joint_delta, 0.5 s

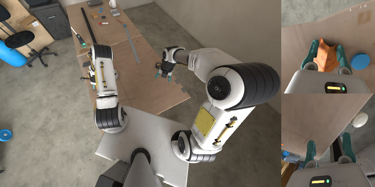R joints -18 18 11 109 -4 54 32, 402 5 254, 0 0 -100, 0 -100 0, 72. L joints 25 63 -28 97 21 16 49, 315 551 20, -10 33 -94, 96 27 -1, 46. Torso joints 760. Camera 2 22 791, 42 14 -90, 32 -95 0

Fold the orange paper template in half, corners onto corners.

R500500500500500500500500 L457471486536502506519470
